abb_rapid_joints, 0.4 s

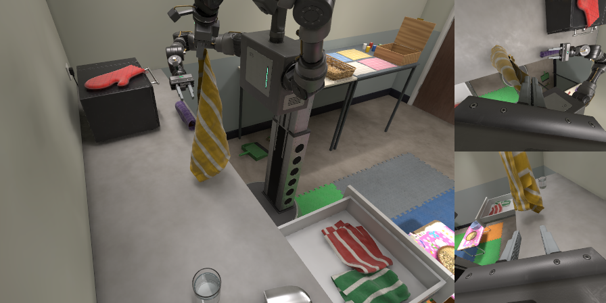R joints 82 56 -83 126 -27 12 80, 452 -89 1156, 8 92 -39, 100 -8 0, 40. L joints 156 25 -129 81 -64 74 -47, 482 196 1452, -1 -44 -90, -38 -83 41, 2. Torso joints 808. Camera 780 1005 1739, -34 -70 -63, -90 44 0
T_ROB_R: MoveAbsJ [81.7,55.5,-83.3,126.3,-27.3,11.8,80.4], vmax, fine, tool0;
T_ROB_R: g_MoveTo 39.8;
T_ROB_L: MoveAbsJ [156.1,25.0,-129.4,81.1,-63.9,74.2,-47.1], vmax, fine, tool0;
T_ROB_L: g_MoveTo 1.9;
Set_torso [807.5];

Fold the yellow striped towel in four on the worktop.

T_ROB_R: MoveAbsJ [78.3,54.2,-85.1,126.8,-22.5,6.9,78.4], vmax, fine, tool0;
T_ROB_L: MoveAbsJ [155.9,25.1,-128.8,81.7,-63.5,73.4,-59.7], vmax, fine, tool0;
T_ROB_L: g_MoveTo 2.2;
